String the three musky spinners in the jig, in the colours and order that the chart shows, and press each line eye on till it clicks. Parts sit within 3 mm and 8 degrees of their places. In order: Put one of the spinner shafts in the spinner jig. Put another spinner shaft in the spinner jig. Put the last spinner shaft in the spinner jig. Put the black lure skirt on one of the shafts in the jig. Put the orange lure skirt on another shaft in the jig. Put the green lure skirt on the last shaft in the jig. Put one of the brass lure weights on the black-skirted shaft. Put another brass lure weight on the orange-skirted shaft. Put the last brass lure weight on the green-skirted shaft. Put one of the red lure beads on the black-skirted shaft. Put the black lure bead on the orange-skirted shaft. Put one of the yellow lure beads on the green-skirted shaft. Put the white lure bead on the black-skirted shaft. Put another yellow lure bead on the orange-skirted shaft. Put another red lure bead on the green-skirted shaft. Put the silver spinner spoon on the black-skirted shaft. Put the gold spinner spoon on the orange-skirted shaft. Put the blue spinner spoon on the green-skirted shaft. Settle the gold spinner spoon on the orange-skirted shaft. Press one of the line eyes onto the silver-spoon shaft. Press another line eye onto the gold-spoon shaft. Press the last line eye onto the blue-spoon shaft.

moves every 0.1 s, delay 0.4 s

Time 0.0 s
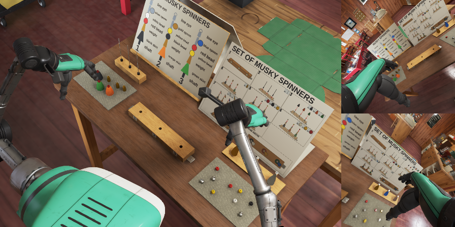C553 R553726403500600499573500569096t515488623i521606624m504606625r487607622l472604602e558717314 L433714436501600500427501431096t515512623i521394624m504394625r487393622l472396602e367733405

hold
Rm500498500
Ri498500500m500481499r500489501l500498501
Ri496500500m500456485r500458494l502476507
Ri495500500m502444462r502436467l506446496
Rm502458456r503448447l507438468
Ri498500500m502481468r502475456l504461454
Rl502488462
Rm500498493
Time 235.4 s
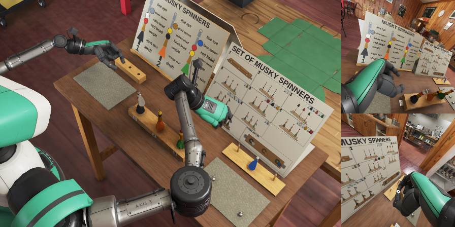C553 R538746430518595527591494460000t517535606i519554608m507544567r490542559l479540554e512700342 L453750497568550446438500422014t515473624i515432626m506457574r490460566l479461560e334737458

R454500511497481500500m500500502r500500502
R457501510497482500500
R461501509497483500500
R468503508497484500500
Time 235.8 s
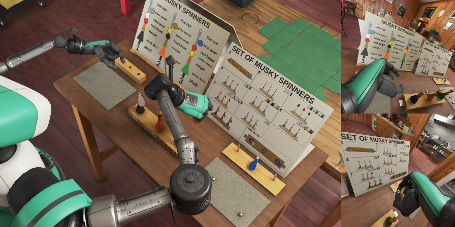C553 R521744434511596526599493485000t517535606i519555608m507544566r490542559l478541553e512698343 L453750497568550446438500422014t515473624i515432626m506457574r490460566l479461560e334737458

R476506508498487501500
R481513509498488501500
R481524511498486500500
R484528511497487499500
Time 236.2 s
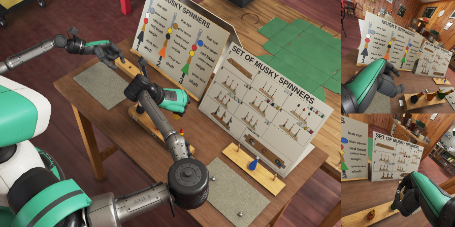C553 R504744439505597524599492511000t518535606i519555608m507544568r490542560l478541554e511697346 L453750497568550446438500422014t515473624i515432626m506457574r490460566l479461560e334737458

R489523509498490500500
R494513506499494500500t500503499i501497498
R499505502500497500500t500502499l501499501
R500500500
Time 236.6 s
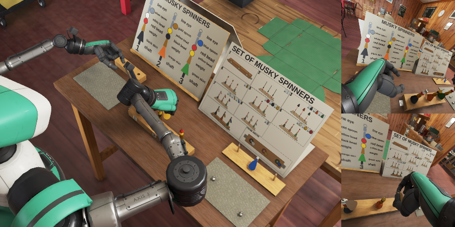C553 R495751443501598521595493530000t518535606i519555608m507544568r490542560l478541554e510698348 L453750497568550446438500422014t515473624i515432626m506457574r490460566l479461560e334737458

hold
hold
R500500501500501500500
R499501503500503500500
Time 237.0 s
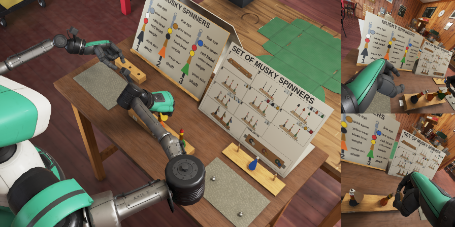C553 R493756445499598519593493537000t518535606i519555608m507544568r490542560l479540555e509701350 L453750497568550446438500422014t515473624i515432626m506457574r490460566l479461560e334737458

R498501504500504500500
R497501504500505500500
R498502504
R500504502500502500500
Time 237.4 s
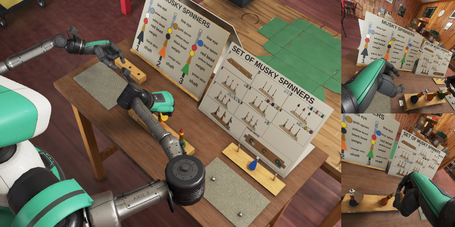C553 R493756445499598519593493536000t518535606i519555608m507544568r490542561l479540555e509701350 L453750497568550446438500422014t515473624i515432626m506457574r490460566l479461560e334737458

R500505500
R500505499
R500505500
R500505500
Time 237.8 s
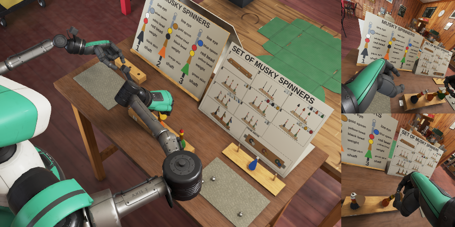C553 R493757447500598519595494531000t518535606i519555608m507544568r490542561l479540555e508702354 L453750497568550446438500422014t515473624i515432626m506457574r490460566l479461560e334737458

R500505500
R500505500
R500505500
R500505500
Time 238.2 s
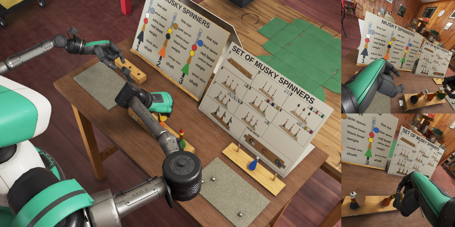C553 R493759447500598519595494531000t518535606i519555608m507544568r490542561l479540555e507703354 L453750497568550446438500422014t515473624i515432626m506457574r490460566l479461560e334737458

R500505500
R500505500
R500504499t500501500i500499500
Rt500501500i500499500
